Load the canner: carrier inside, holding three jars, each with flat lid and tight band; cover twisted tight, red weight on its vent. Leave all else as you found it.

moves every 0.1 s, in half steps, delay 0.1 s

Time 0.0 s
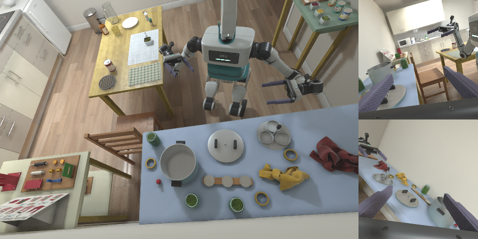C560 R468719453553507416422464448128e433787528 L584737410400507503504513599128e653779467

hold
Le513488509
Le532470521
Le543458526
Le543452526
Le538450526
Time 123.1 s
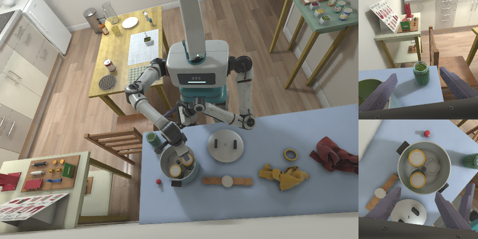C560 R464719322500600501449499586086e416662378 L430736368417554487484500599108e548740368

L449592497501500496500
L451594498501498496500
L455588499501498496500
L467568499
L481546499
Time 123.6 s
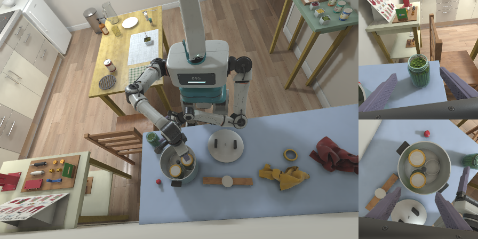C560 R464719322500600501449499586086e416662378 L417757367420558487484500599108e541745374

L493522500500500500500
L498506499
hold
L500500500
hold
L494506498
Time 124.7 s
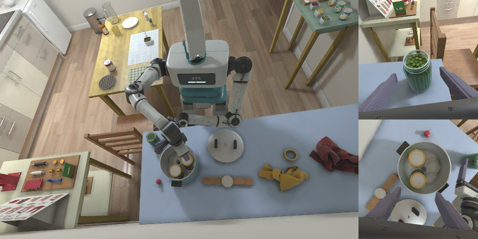C560 R464719322500600501449499586086e416662378 L406770365420559487484500599108e533747377

L465526495
L472522495
L481516497
L487508498
hold
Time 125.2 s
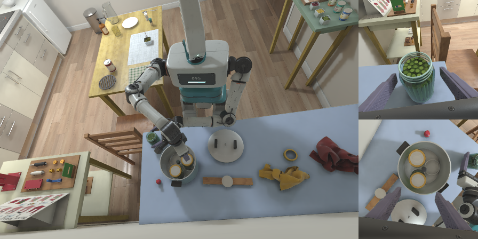C560 R464719322500600501449499586086e416662378 L399775364420559487483500599108e527747379

hold
L500500500500500500460
L500500500500500500460
L500500500500500500460
hold
L500500500500500500460
L500500500500500500460
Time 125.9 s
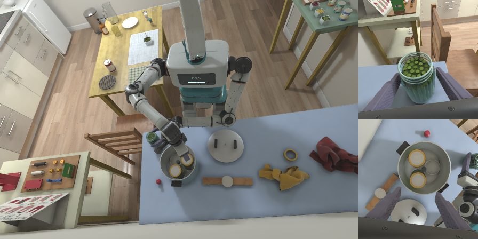C560 R464719322500600501449499586086e416662378 L399775364420559487483500599077e527747379

L500500500500500500490
L500500500500500500490
L500500500500500500490
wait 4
R501500498498496503500 L502492501
R502502494497488505500 L503482502
R505504489494478508500 L516466508500502500500
R506506487491472510500 L529454517
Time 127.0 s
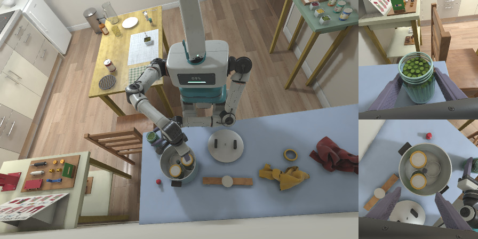C560 R464720320497600498442499581086e417662378 L401772365421559487484500599078e528746378

R507506486489468512500 L551454527499504502500
R507506486489466512500 L564460534
R508508484488466511500 L570464535500504500500
R510508482487466508500 L571466538502506501500
R508506481487466508500 L571466538501506503500e561500493
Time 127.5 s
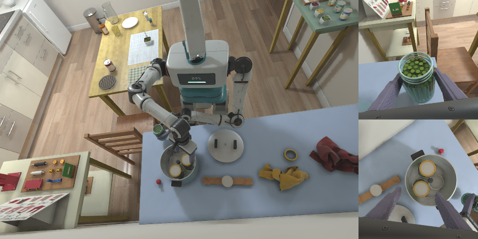C560 R466722317489598487421500562086e419661378 L416763373421560489487500599078e539748376

R510506482487466508500 L571468538499504502500e561500495
R511506483486466507500 L572468536500506500500
R510506482484466506500 L571472534
R510506482485468504500 L573482520499506502500
R510506485488470504500 L573496506
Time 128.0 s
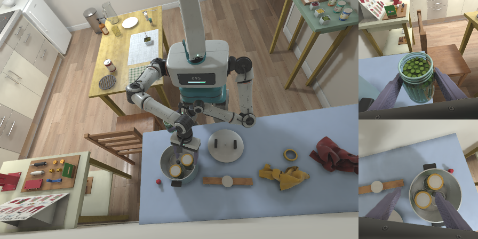C560 R468723311489595470406500533086e417661378 L436757382420560493491500600078e555748375

R509504490491476503500 L576508488501504503500
R506502492492484502500 L575520478502506501500
L577524472500506500500
L575524471
L577526472500504500500
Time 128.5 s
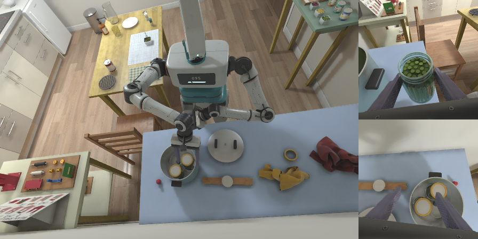C560 R470724309493592462402500518086e414661379 L458762377419559497496500600078e585742381

L575526471500504500500e585454524
L572524472500504500500e575452524
L567522475500504500500e563454525
L551514481
L532510488498502499500
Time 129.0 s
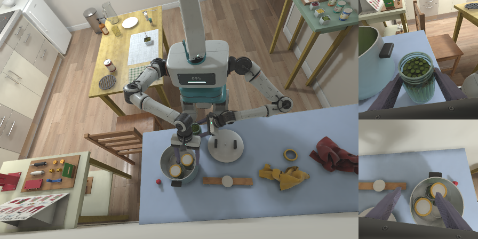C560 R470724309493592462402500518086e414661379 L476769370419559500500499600078e604731387

L515504496
hold
hold
hold
L500500500
L500504500
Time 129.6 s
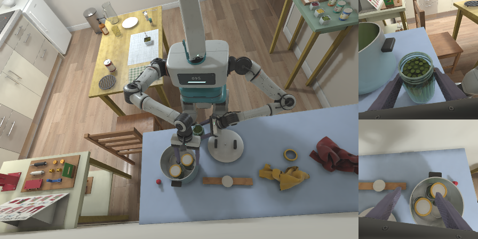C560 R470724309493592462402500518086e414661379 L478770369420560501501500600078e605730388

L500510500501500503500
L500514500
L503516499
L500514500
L500510500
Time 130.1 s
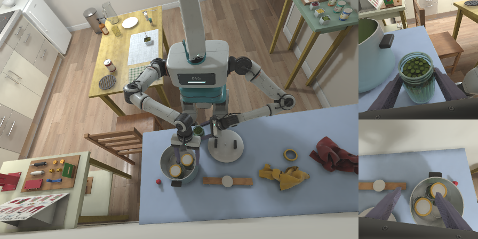C560 R470724309493592462402500518086e414661379 L478774369419559501501500600078e605731389

L500504500
L502500501
hold
hold
L500498500500498500500
hold
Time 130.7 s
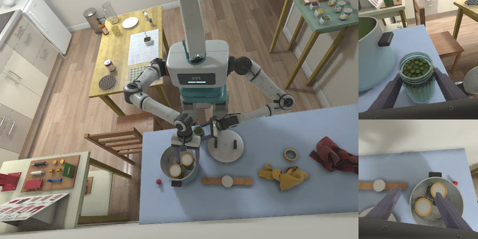C560 R470724309493592462402500518086e414661379 L478775369419559501501500600078e605732389

hold
L500500500500500500531
hold
hold
hold
hold
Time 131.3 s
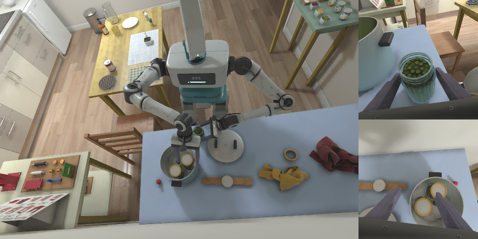C560 R470724309493592462402500518086e414661379 L478775369419559500500500600108e605732389

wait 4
L500502500
L501502498
hold
hold
hold
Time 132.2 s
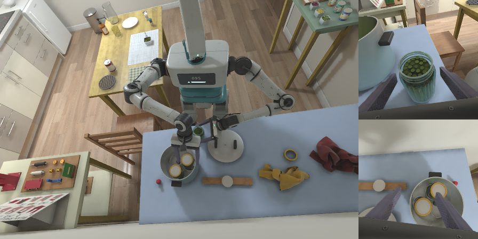C560 R470724309493592462402500518086e414661379 L478775369419559500500500600109e605732390

R509508497497496501497 L509494501
R523518491496490499500 L519486501
R541534486493482500500 L534476499
R555546479489476502500 L546468500
R563556478487472501500 L554464498
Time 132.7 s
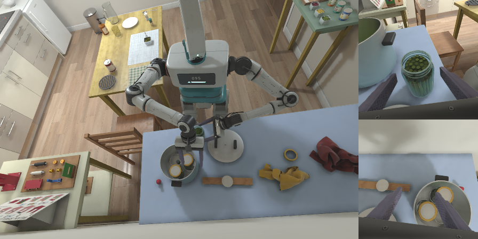C560 R478731306497590457400500506083e417665376 L485771369419559500500500600109e611726393

R565560479484468499500 L562466494500500500486
R562566479484468499500 L575478485499500497500
R561568481485468497500e516536487 L585488478501498496500
R559568480486470495500 L596496473502496494500
R558568481486470495500 L599500471500496493500
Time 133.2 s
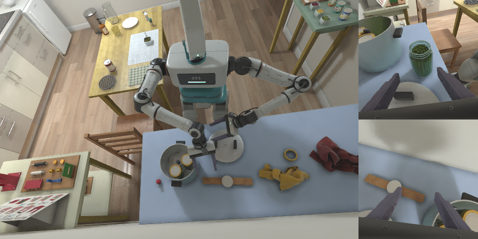C560 R495749300513583446403500477083e422675372 L507765364421561498498500600095e623709404

R558568481486468495500 L601504469500496493500
R561568481486468493500 L599502468502496494500
R559568480486470493500 L601502469502498494500
R560566483486470493500 L602502467500498493500
R556564485488470492500 L602502467500496493500
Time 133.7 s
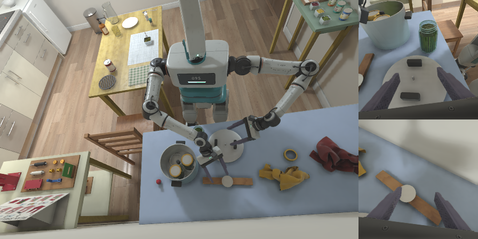C560 R512767295533575443414500450083e428691370 L535766355425566496495500600095e627695414

R551560486488472492500 L601502469500496493500
R538544487492480494500 L601502469500496493500
R524528492495488497500 L601502469500496493500
R511512495497494498500 L602502467500496493500
L602502467501496491500
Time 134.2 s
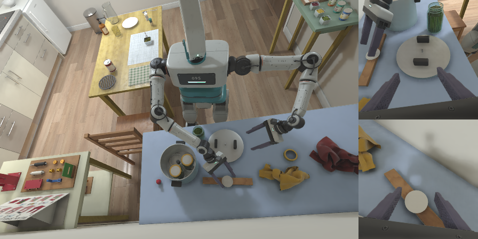C560 R521778293546570445423500436083e433702370 L562766346430571493491500600095e628690418

L601504469501496491500
L601504469501496491500
L602502467502496494500
L602504467502496494500
L598512469501496491500
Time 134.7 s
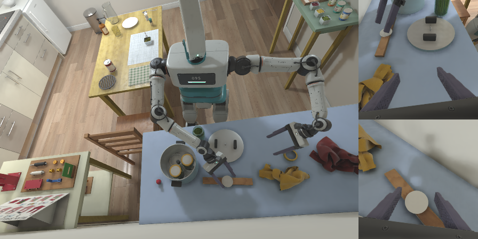C560 R521778293546569445423500436083e433702370 L591767337434575492487500599095e627694414

L594522472501494491500
L586540473501494491500
L574552475500496493500
L553546483500498493500
L532532488e487516472
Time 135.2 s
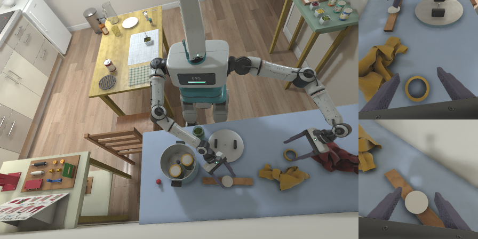C560 R521778293546569445423500436083e433702370 L611775331439578490484500599095e624704406

L514516493
hold
hold
L502500501
hold
